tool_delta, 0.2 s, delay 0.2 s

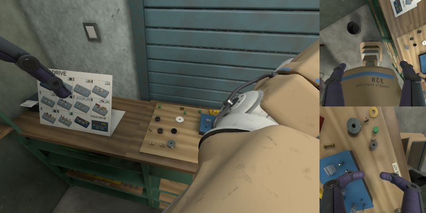R 338 461 311, 0 100 0, -60 0 -80, 32, tips 0 -26 131, 0 23 131. L -189 105 103, 0 100 0, 58 0 81, 126, tips 0 75 146, 0 -74 147. Base. Head -54 40. Camera 543, 0 65 76, 100 0 0

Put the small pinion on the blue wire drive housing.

R540499506500500500500t500501500i500501500 L500500500 B500500500 E500500
